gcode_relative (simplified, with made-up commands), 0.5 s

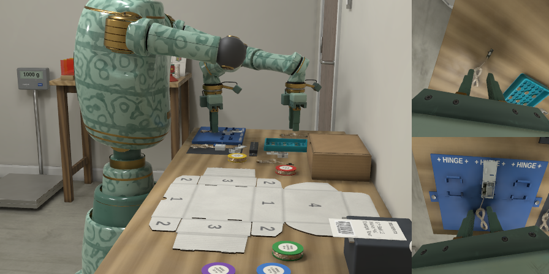R 306 27 850, 3 0 -100, 29 -96 1, 29. L 580 57 857, 0 -1 -100, 28 -96 1, 30. Base. Camera 517 -1731 1252, -13 96 -24, 99 13 0

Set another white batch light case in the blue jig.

T1 G91 G1 X27.6 Y-63.1 Z36.1 A-0.4 B0.6 C12.7 S30.7
